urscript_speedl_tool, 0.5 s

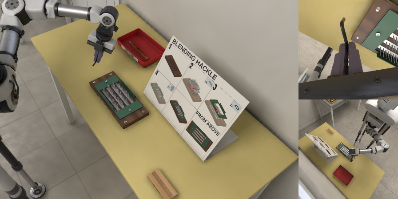R -230 877 943, -33 94 -7, 91 30 -28, 4. Base. Camera 1008, 0 78 63, 100 0 0

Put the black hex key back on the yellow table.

speedl(in_tool([0.181, -0.149, 0.019, 0.32, -0.10, -0.57]), a=5)
rq_move(255)
set_base([0.000, 0.000, 0.000])
